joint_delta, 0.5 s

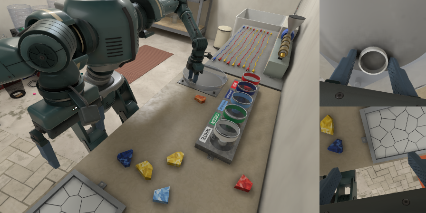R joints 108 88 -84 125 -75 110 -141, 305 -373 256, 0 0 -100, 1 -100 0, 110. L joints 60 94 -89 130 73 -67 85, 271 381 20, 0 0 -100, 71 -70 0, 52. Torso joints 393. Base. Camera 571 -520 585, -37 68 -64, 85 53 7

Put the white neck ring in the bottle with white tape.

L505505507505508491497490 B500500500
